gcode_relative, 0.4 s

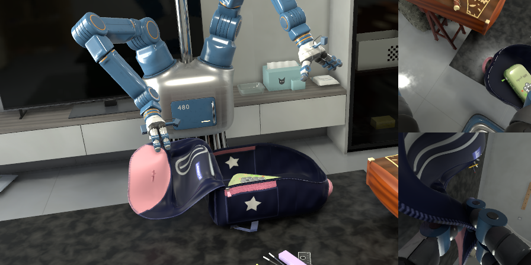R 566 -135 227, 85 17 -50, 49 9 87, 0, tips 0 -6 116, 17 6 119, -16 8 119. L 446 443 379, 47 33 -82, 57 -82 0, 115, tips 0 91 100, 15 -91 103, -15 -91 103. Camera 1959 -81 861, -92 5 -39, 9 99 -9

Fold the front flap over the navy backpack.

T1 G91 G1 X3.6 Y53.2 Z68.7 A-10.2 B-5.1 C4.8 S0.0
T1 M100 (thumb) 0.0 1.3 -0.3
T1 M100 (index) 0.1 -1.7 -1.8
T1 M100 (middle) 0.2 -1.4 -0.8
